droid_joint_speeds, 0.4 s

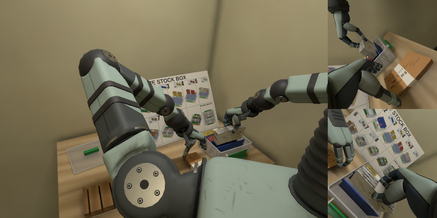R joints 120 7 49 84 25 -7 -42, 581 32 128, 1 2 -100, 77 64 2, 22, tips 13 20 105, 18 55 106, 3 54 105, -11 54 102. L joints 127 42 30 118 15 4 -69, 478 158 63, 1 0 -100, -70 71 -1, 81, tips 13 11 103, 17 -89 104, 3 -89 105, -10 -90 102. Torso joints 643. Base. Camera -138 148 584, 85 19 -49, 24 -97 3

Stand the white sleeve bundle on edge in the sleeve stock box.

[-0.22, -0.01, -0.03, -0.03, -0.06, 0.17, -0.09, 0.91, 0.000, 0.000, 0.000, 0.000, 0.000, 0.000, 0.000, 0.000, 0.000, 0.000, 0.000, 0.000, 0.01, 0.00, 0.00, 0.01, 0.01, 0.00, 0.00, 0.00, 0.000, 0.000, 0.000, 0.000, 0.000, 0.000, 0.000, 0.000, 0.000, 0.000, 0.000, 0.000, -0.002, 0.000, 0.000, 0.000]
